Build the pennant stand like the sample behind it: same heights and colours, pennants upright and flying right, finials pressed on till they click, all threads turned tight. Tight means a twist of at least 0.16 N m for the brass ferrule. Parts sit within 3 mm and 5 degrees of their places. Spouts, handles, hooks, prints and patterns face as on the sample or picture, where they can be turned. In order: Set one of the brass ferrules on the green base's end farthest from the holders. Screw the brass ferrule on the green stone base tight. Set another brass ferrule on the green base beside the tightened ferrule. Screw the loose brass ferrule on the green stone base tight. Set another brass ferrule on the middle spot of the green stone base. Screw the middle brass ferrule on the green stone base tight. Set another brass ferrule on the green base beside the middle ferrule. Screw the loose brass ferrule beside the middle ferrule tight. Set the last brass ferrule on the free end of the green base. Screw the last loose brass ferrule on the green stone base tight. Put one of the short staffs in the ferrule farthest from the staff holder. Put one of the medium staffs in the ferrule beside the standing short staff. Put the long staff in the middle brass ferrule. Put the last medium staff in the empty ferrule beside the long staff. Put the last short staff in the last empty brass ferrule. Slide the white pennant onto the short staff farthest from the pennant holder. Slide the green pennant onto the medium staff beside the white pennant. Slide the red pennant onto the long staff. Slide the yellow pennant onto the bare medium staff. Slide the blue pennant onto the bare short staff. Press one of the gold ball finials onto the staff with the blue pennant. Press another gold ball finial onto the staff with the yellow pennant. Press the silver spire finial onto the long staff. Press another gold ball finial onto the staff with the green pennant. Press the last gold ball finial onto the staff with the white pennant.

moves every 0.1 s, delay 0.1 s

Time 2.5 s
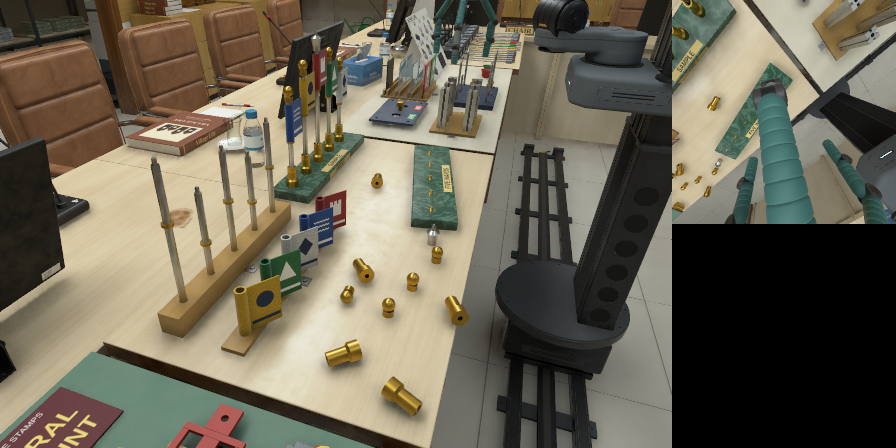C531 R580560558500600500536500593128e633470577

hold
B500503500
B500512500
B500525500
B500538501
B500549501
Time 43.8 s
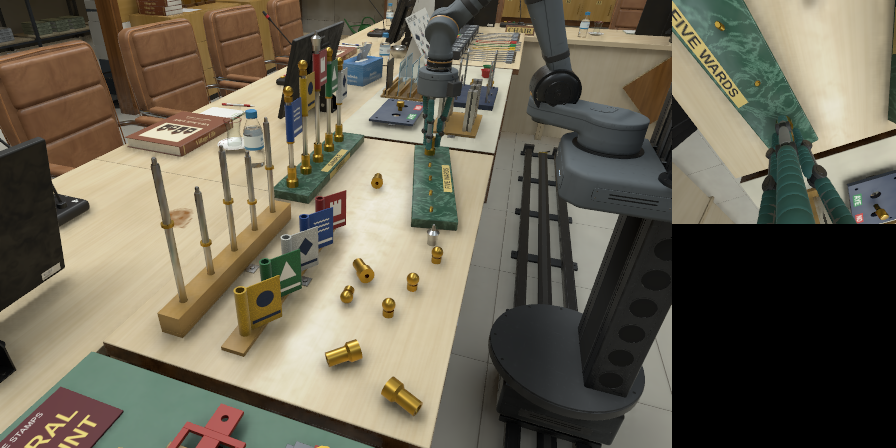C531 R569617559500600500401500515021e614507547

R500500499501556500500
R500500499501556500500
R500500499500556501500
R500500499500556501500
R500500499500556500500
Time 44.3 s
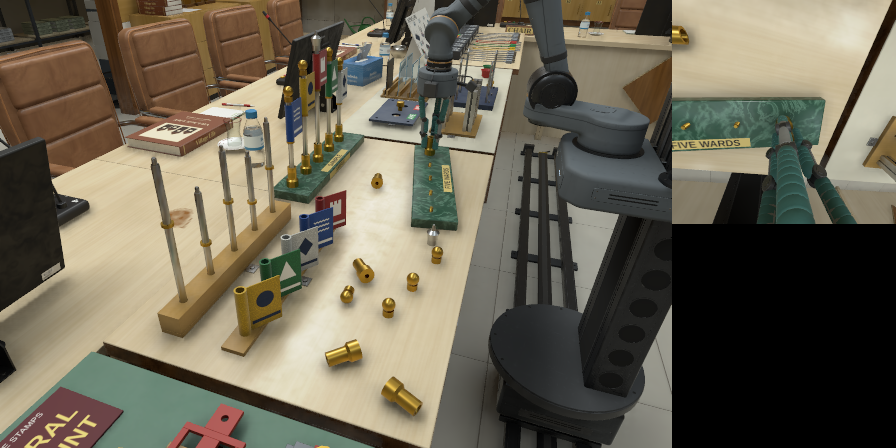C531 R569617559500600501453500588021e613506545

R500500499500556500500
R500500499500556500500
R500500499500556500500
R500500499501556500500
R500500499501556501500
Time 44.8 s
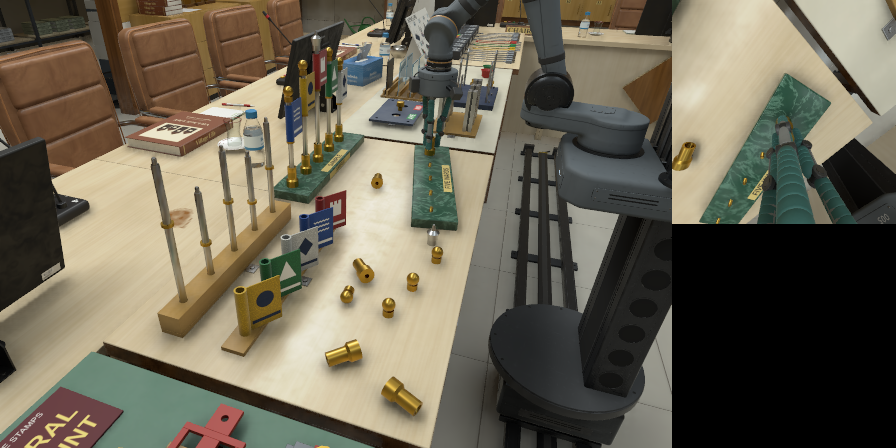C531 R569617559501600500561500580020e610506541

R500500499501556501500
R500500499500556500500
R500500499500557500500
R500500499500557500504
R500500499501556501500
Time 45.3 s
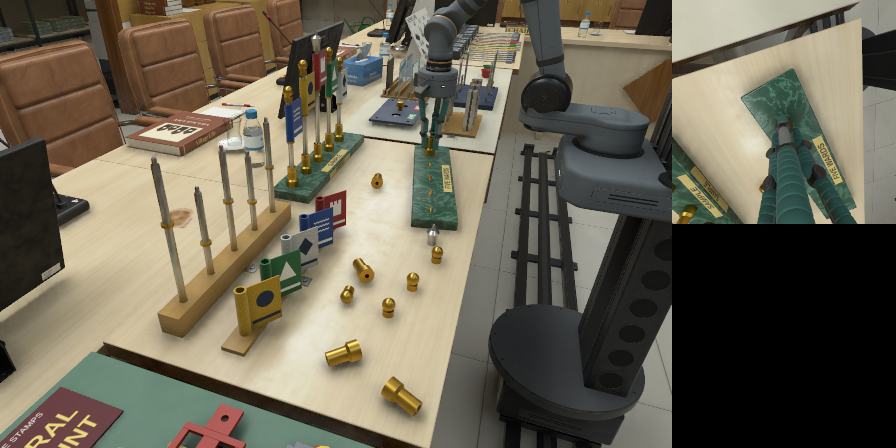C531 R569617559501600500600499498020e609506538

R500500499501556500500
R500500499500556500500
R500500499500556500500
R500500499501556500500
R500500499501554500500
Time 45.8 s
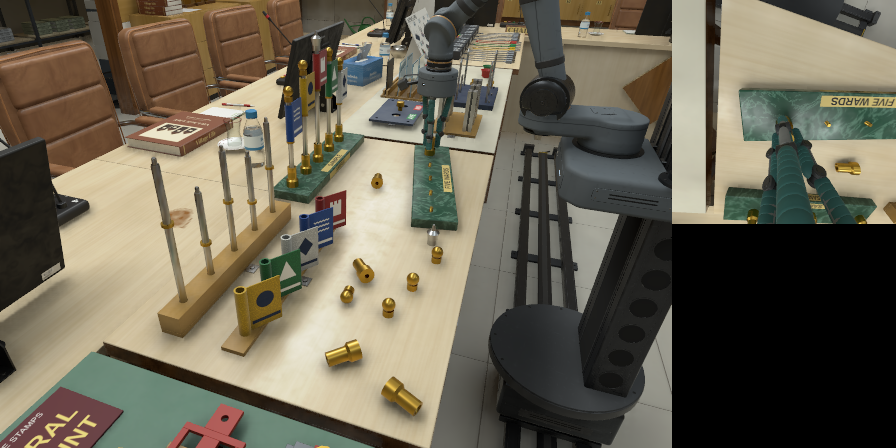C531 R569617559500600500549500413020e607506534

R500500499500547500500
R500500499500537500500
R500500499500521500500
hold
hold
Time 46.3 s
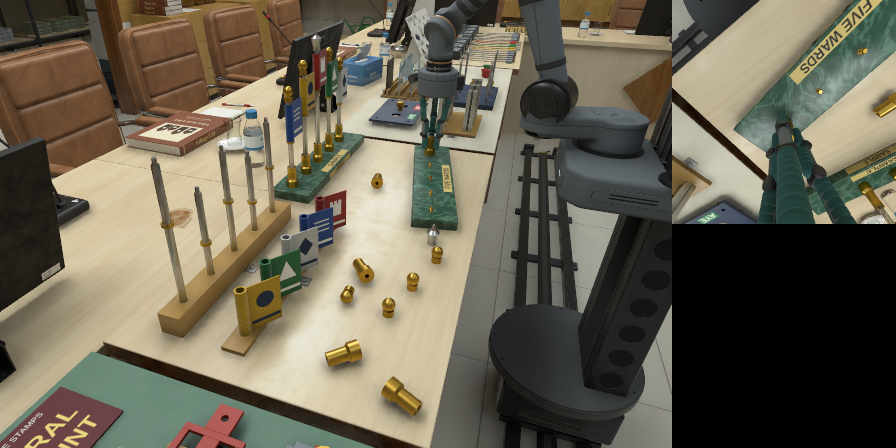C531 R569617559501600500476500403020e606507532

R500500499500497500510
R500500499500492500506
R500500499500482500500
R500500501500471500500
R500500501499458500500
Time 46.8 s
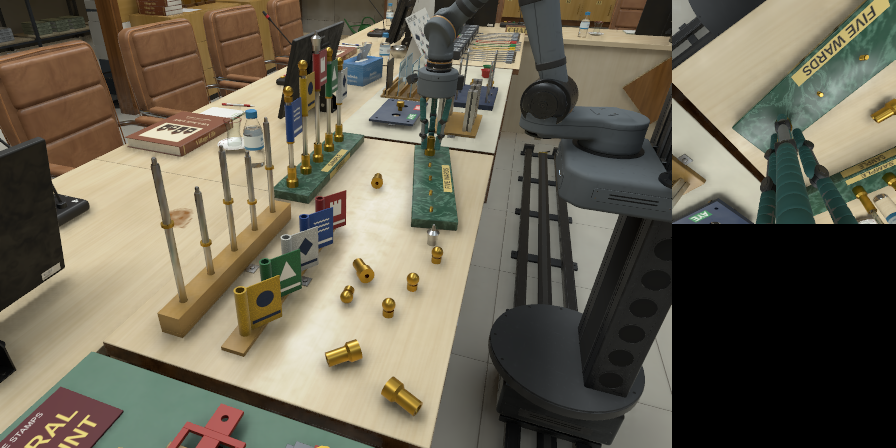C531 R569617558501600501489501401026e606506532

R500500500499449500500
R501500500500445500500e505498510
R501500500500444500500
R500500501499444500500
R500500500499444499500
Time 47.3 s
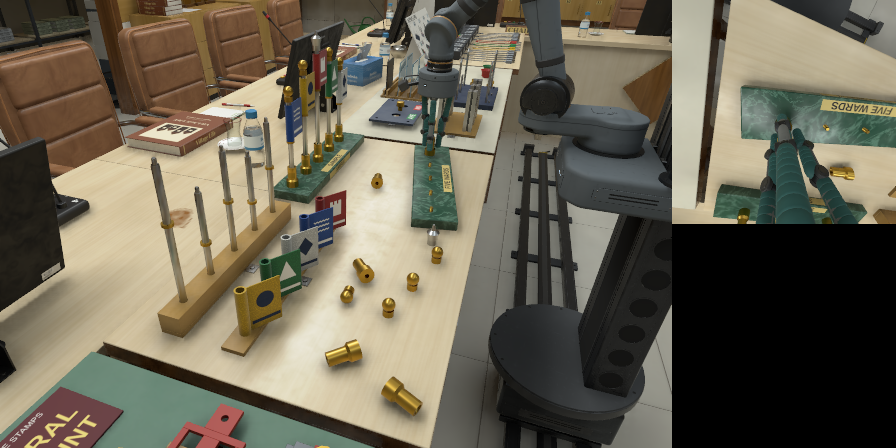C531 R569617559500600501579500438026e608506536

R500500500499444499500
R500500500499443500500
R500500500499444500500
R500500500499444500500
R499500500499444500500
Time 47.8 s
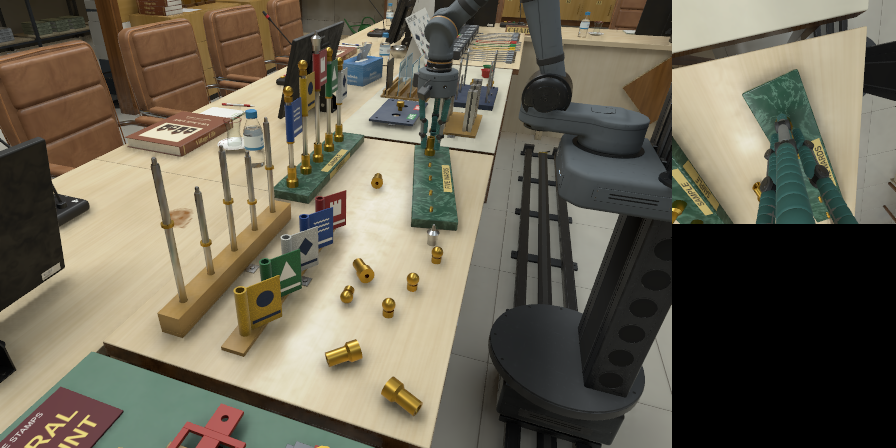C531 R569617559501600501593499537026e610506540

R499500500499444500500
R500500500500444500500
R500500500500444500500
R500500500499444499500
R500500500499444499500
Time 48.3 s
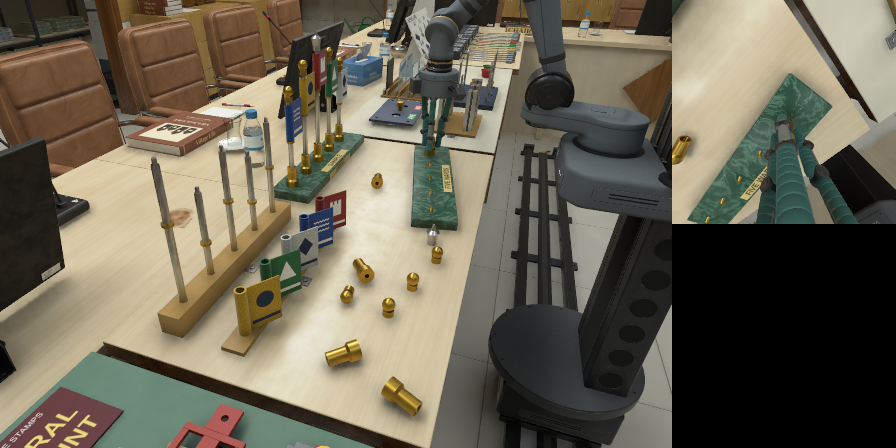C531 R569617558500600501516499599026e611506543

R500500501499444500500
R500500500499444500500
R500500500500444500500
R500500500500444500500
R500500500499444499500
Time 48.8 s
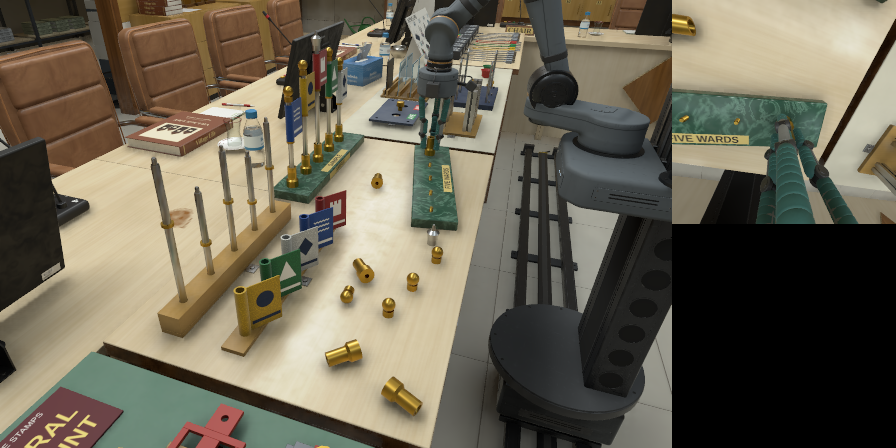C531 R569617559500600501430500571026e613506546

R500500500499445499500
R500500500500444500500
R500500500500445500500
R500500500500453500500
R500500500499465500489
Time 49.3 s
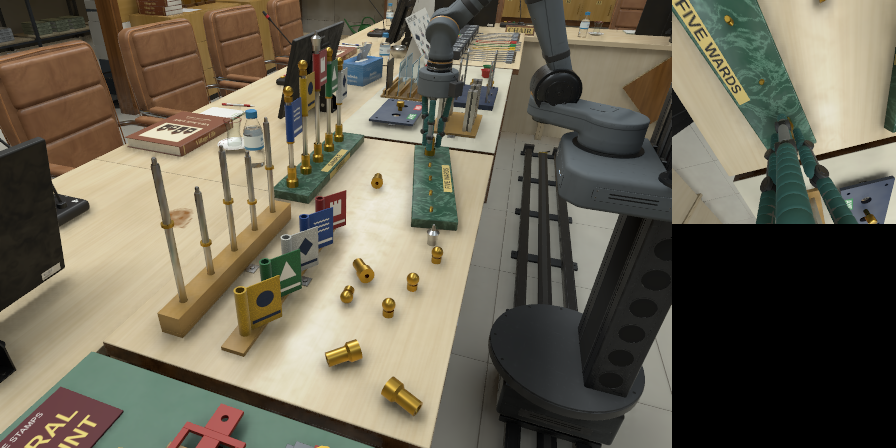C531 R569617558500600501405501468026e614507549

R500500500499483500500
R500500500500500500500
R500500500501516500500
R500500500500529500500
R500500500500542500500
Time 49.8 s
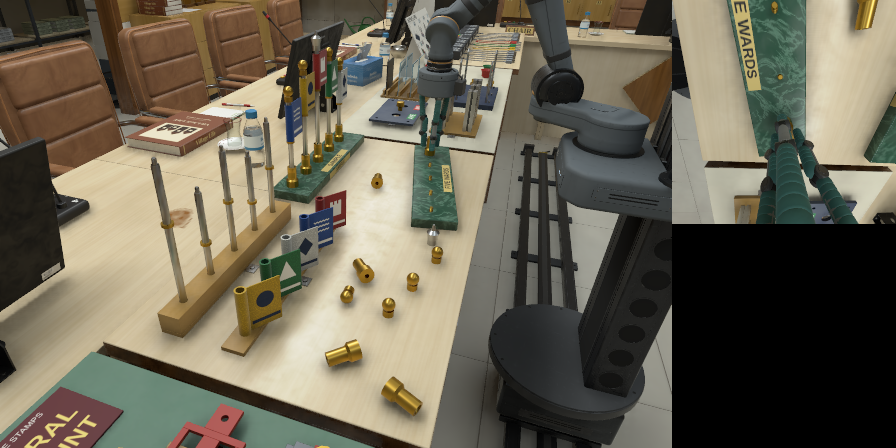C531 R569617559500600500410500456024e614507549

R500500499500552500500
R500500499501555500500
R500500499500556500494
R500500499500556500500
R500500499500557501500
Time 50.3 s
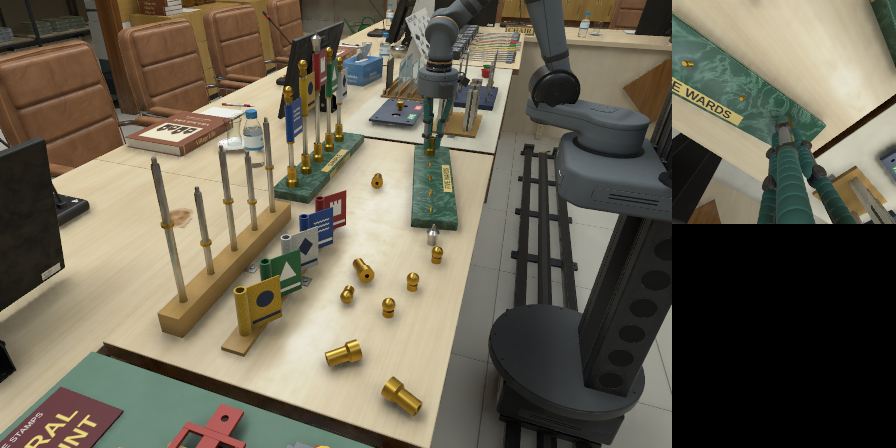C531 R569617559501600501410500544020e613506547

R500500499500556501500
R500500499500556500500
R500500499500556500500
R500500499500556500500
R500500499500556500500
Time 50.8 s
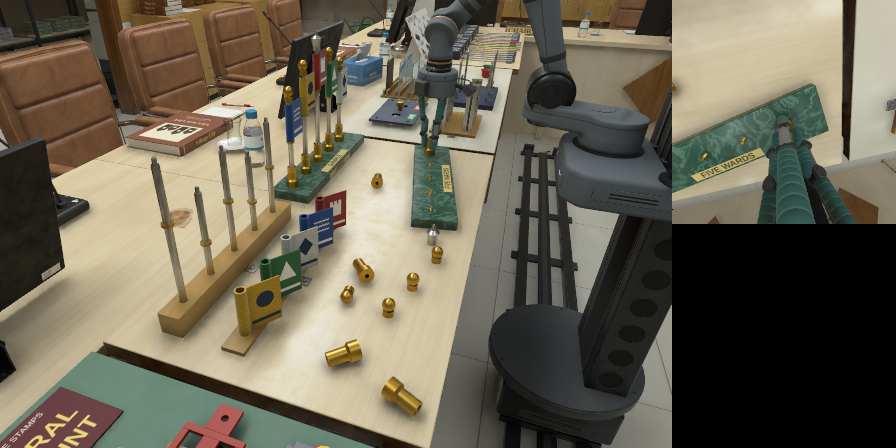C531 R569617559501600500503500600020e611506543

R500500499501556501500
R500500499501557501500
R500500499500556500500
R500500499500556500500
R500500499500556500500
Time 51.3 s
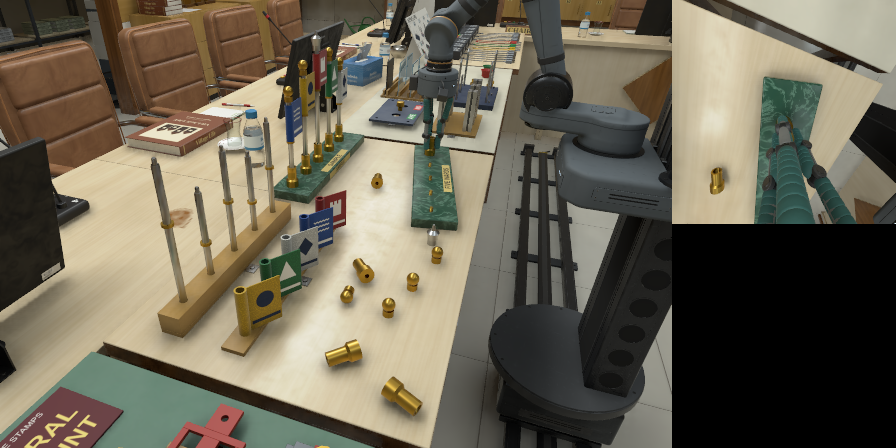C531 R569617559501600500582499557020e610506541

R500500499501556500500
R500500499501556500500
R500500499501556501500
R500500499501556501500
R500500499501556500500
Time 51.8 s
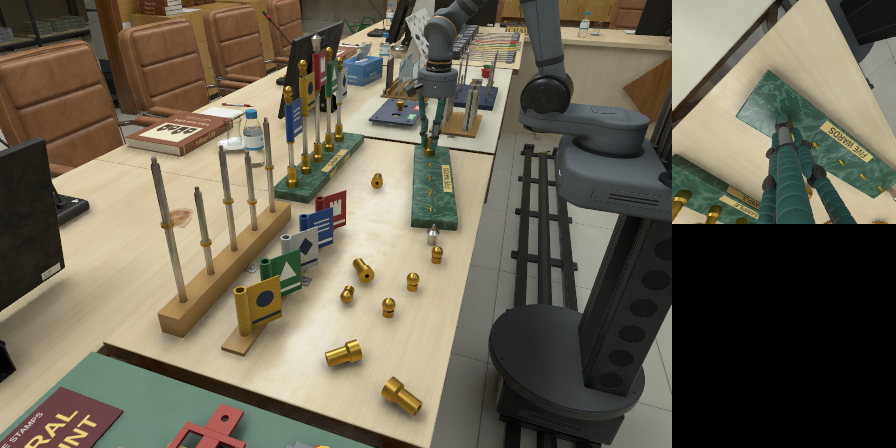C531 R569617559500600500586500449020e608506536

R500500499500556500500
R500500499500556500500
R500500499500555500500
R500500499500547500500
R501500499500536500500
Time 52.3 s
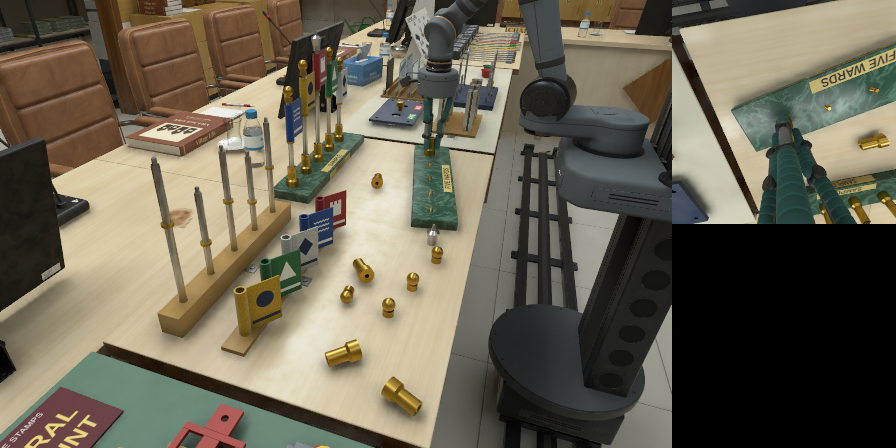C531 R569617559500600500502500400020e606506533

R501500499500520500500
R500500499500507500500
hold
R500500499500500500500
hold
R501500499500499500510
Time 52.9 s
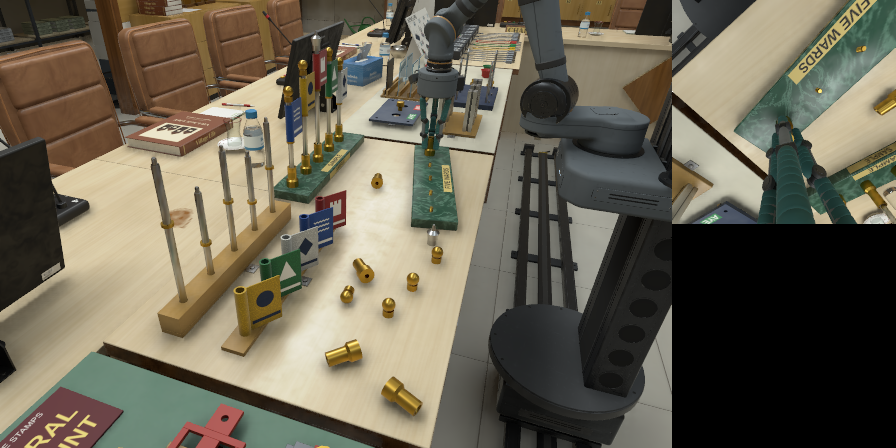C531 R569617559500600500476500403020e606506532

R500500499500497500506
R500500499500493500500
R500500499500482500500
R500500499500470499500
R500500499500457499500
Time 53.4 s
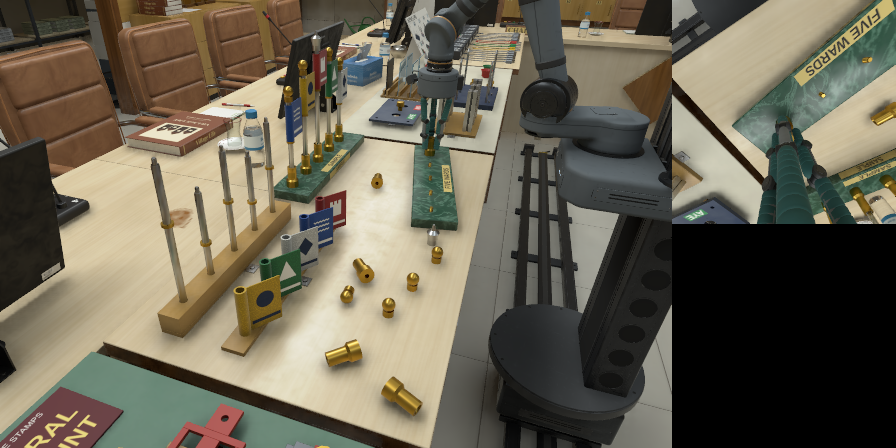C531 R569617558501600501501501400026e606506532

R500500501499448500500
R500500501499444500500e506499510
R500500500499444500500
R500500500499444500500
R500500500499444500500
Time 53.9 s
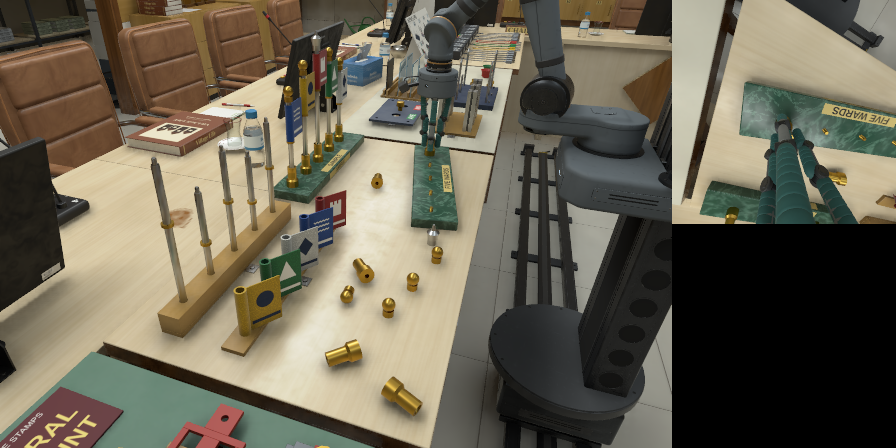C531 R569617559501600500579500438026e608506535

R500500500500444500500
R500500500500444500500
R500500500499444499500
R500500500499444499500
R500500501499444500500
